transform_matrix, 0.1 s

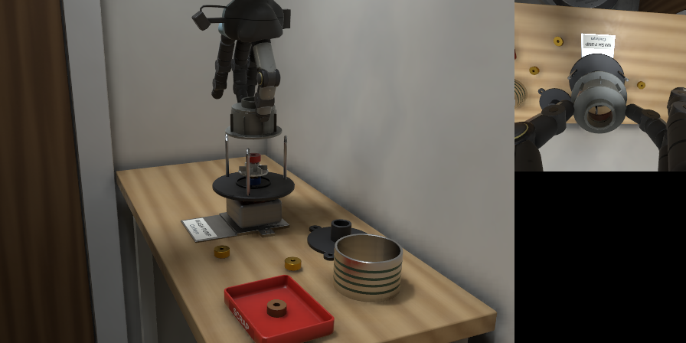R 626 -58 224, 1 4 -100, 27 96 4, 70, tips 0 -48 175, 30 103 173, 0 45 178, -30 95 175. Camera 51 -839 409, 57 76 -31, 80 -60 0
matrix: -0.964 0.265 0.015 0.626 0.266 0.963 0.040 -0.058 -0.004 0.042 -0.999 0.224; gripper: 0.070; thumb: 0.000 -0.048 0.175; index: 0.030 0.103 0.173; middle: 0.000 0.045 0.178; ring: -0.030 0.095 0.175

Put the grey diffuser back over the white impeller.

matrix: -0.964 0.266 0.013 0.626 0.266 0.963 0.039 -0.059 -0.002 0.041 -0.999 0.215; gripper: 0.055; thumb: 0.000 -0.035 0.174; index: 0.030 0.108 0.170; middle: 0.000 0.026 0.175; ring: -0.030 0.095 0.176
